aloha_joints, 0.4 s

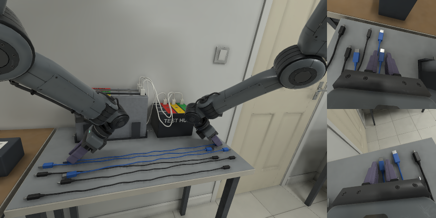R joints 21 18 -60 54 -3 -89 -37, 398 -315 24, -4 -71 -70, -100 5 0, 24. L joints 19 18 -62 60 -4 -91 -34, 381 292 27, -1 71 -71, 100 2 0, 24. Torso joints 641. Base. Camera -144 156 405, 89 -30 -35, -29 -95 10
[0.336, 0.323, -1.076, 1.039, -0.072, -1.586, -0.590, 0.25, 0.363, 0.307, -1.039, 0.948, -0.044, -1.546, -0.640, 0.25, 0.641, 0.000, 0.000, 0.000]

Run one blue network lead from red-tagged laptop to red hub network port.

[0.339, 0.316, -1.080, 1.023, -0.071, -1.575, -0.588, 0.25, 0.367, 0.299, -1.043, 0.926, -0.043, -1.531, -0.638, 0.25, 0.641, 0.000, 0.000, 0.000]
